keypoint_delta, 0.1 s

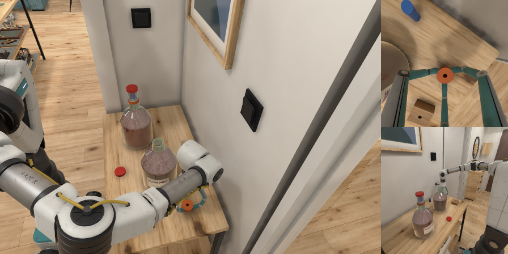R 36 858 480, -1 100 0, 30 0 -95, 37, tips 0 -23 197, 22 13 199, -22 13 199. Camera 1649, 4 68 73, 100 -6 0

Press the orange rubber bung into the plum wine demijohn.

R501472500504500486495500515t500525491i464479483m536479484
